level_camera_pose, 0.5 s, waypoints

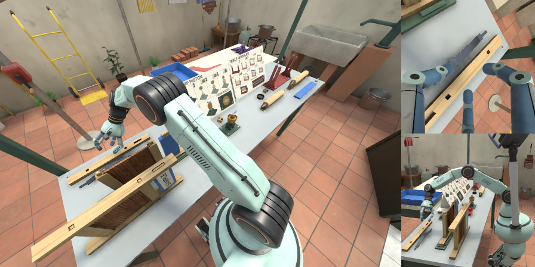R -446 568 358, -43 80 -43, -86 -21 47, 54, tips 0 -35 147, 31 18 146, -30 17 146. Base. Head -41 52. Camera 1520, 0 79 62, 100 0 0
R389642340457580457414479547054t500500500i500500500m500500500 B500500500 E500500

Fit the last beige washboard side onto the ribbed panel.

R375659343452577458414467539054
